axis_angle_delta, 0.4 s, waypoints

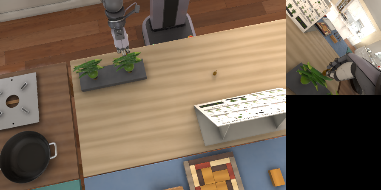R 507 -362 241, 2 -2 -100, 100 -1 2, 1, tips 13 31 105, 21 44 105, 5 44 105, -9 35 49. Base. Camera 986 -353 1109, -31 3 -95, 19 98 -3

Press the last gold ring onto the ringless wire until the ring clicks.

position: 0.0 0.0 0.0; gripper: 2.3; thumb: 0.0 -0.9 0.0; index: -0.1 1.3 0.0; middle: 0.0 1.2 0.0; ring: 0.0 -0.1 0.4
base: 0.0 0.0 0.0
